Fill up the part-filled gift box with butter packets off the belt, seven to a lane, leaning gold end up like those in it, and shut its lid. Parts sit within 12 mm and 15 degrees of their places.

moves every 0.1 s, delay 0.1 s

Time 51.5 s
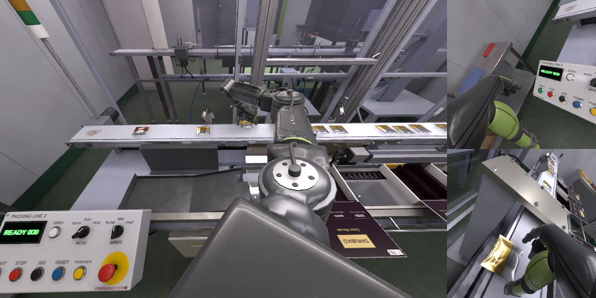C545 R534616421500600500600500500057t515498625i515596625m506544574r490540566l478539559e549558357 L376566240500600500583500444096t515512623i521394624m504394625r487393622l472396602e392555160 E444545

R500499520
R500501517
R500503511
R501506506
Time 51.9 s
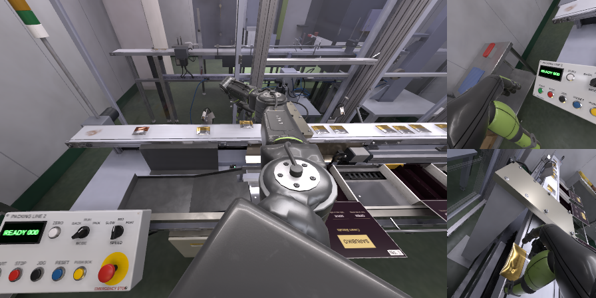C545 R534617430501600500600499500056t515498625i515595625m506544574r490540566l478539559e538560359 L376566240500600500583500444096t515512623i521394624m504394625r487393622l472396602e392555160 E444545

R501508502
R500508500
R500505499
hold
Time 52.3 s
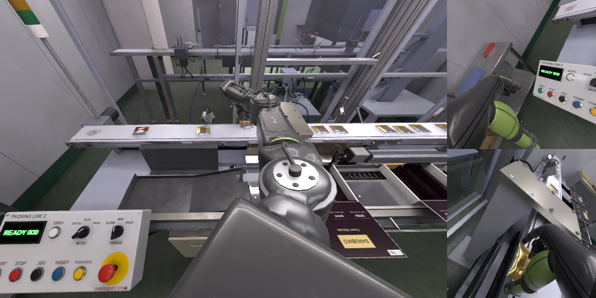C545 R534621431501600500600499500056t515498625i515595625m506544574r490540566l478539559e533562359 L376566240500600500583500444096t515512623i521394624m504394625r487393622l472396602e392555160 E444545

hold
Rt500505500i500493500
Rt500511500i500489500
Rt500511500i500494500
Rt500500499
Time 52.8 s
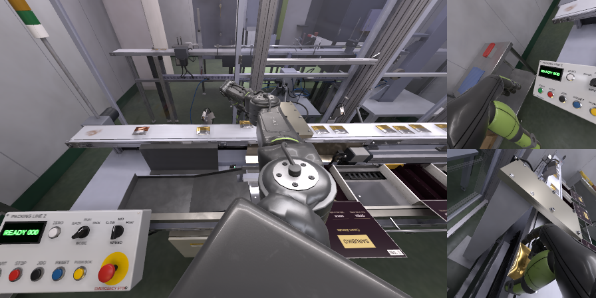C545 R534621431501600500600499500048t515503625i515588625m506544574r490540566l478539559e533562359 L376566240500600500583500444096t515512623i521394624m504394625r487393622l472396602e392555160 E444545

Rt500501500i500494500m500500499r500500499
Rm500500497r500500497l501501498
Rt500505500i500493500
R501495499t500506500m500500497r500500497l501500497
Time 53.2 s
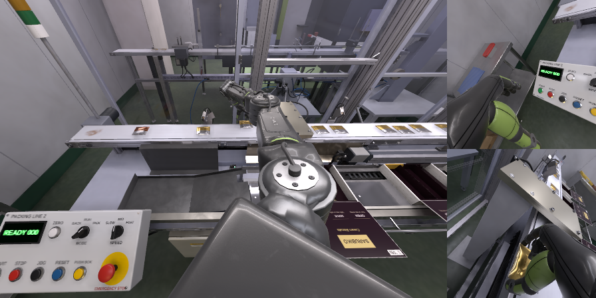C545 R534621431501600500600499500047t515503624i515586625m506544573r490540565l478539559e533562359 L376566240500600500583500444096t515512623i521394624m504394625r487393622l472396602e392555160 E444545

R501491498m500500497r500501498l500500498
R500486493m500500497r500501498l500500498e512490500
R500483487
R501483481
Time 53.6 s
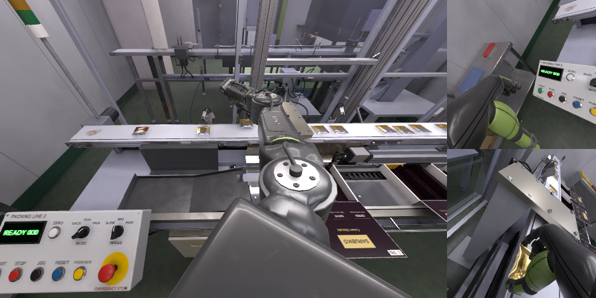C545 R534618430501600500600499501045t515504624i515586625m506544569r490541562l478540556e536560359 L376566240500600500583500444096t515512623i521394624m504394625r487393622l472396602e392555160 E444545

R501486479
R501491486
R500496494
hold
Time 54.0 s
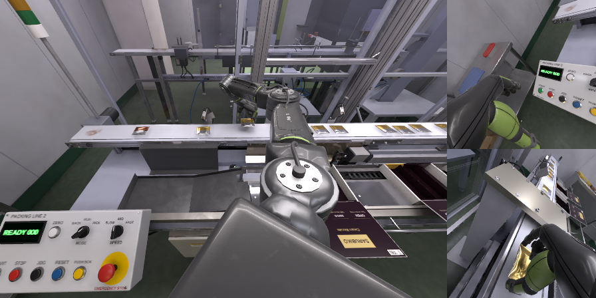C545 R534613423501600501600499501045t515504624i515586625m506544568r490541561l478540555e546557358 L376565240500600500583500444096t515512623i521394624m504394625r487393622l472396602e391555160 E444545

hold
R500492488501496500500
R501484475502491500500
R501477464502486501500
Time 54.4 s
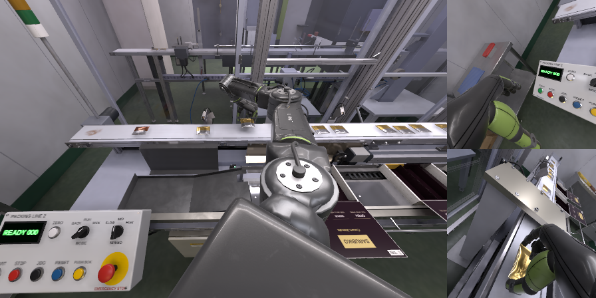C545 R534613423501600500600499501045t515504624i515586625m506544568r490541561l478540555e549556357 L376566240500600500583499444096t515512623i521394624m504394625r487393622l472396602e392555160 E444545

R500474457502482501500
R493478458501476501500
R483486466499468501500
R477493474497463501500
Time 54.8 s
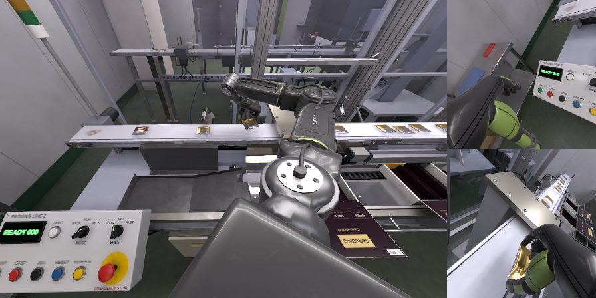C545 R533604407500600504597499524045t515504624i515586625m506544568r490541561l478540555e567553349 L376565240500600500583500444096t515512623i521394624m504394625r487393622l472396602e391555160 E444545

R475496479496462501500
R474498481495462501500
R474498481495462501500
R474498480496463501500
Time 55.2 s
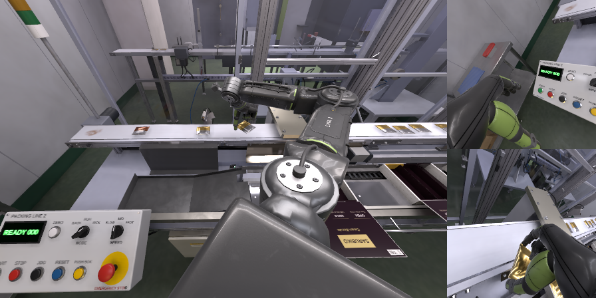C545 R522602396498600498565503576045t515504624i515586625m506544568r490541561l478540555e575551344 L376566240500600500583500444096t515512623i521394624m504394625r487393622l472396602e391555160 E444545

R473497480496463501500
R474499479496463502500
R474501477496462504500e512501491
R475504474495463506500
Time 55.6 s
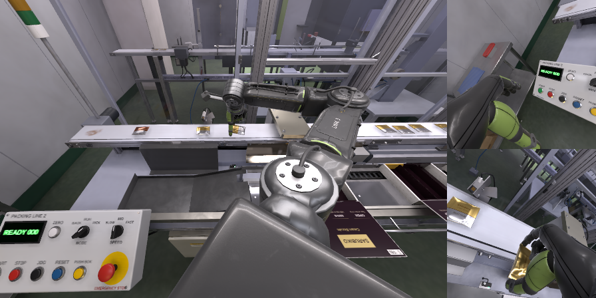C545 R510601387500600491515509599045t515504624i515586625m506544568r490541561l478540555e579550341 L376566240500600500583500444096t515512623i521394624m504394625r487393622l472396602e391555161 E444545

R476506470494464508500
R476509467493464509500
R476510467493464509500
R475510467493464509500
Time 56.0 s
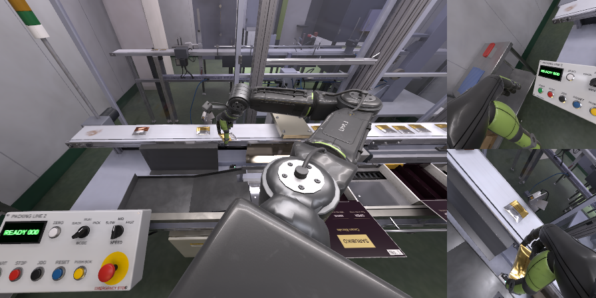C545 R500604376497599483466515593045t515504624i515586625m506544568r490541561l478540555e583550337 L376566240500600500583500444096t515512623i521394624m504394625r487393622l472396602e391555160 E444545

R475510467493464509500
R475510467493464510500
R475511467492464509500
R478509471493469508500
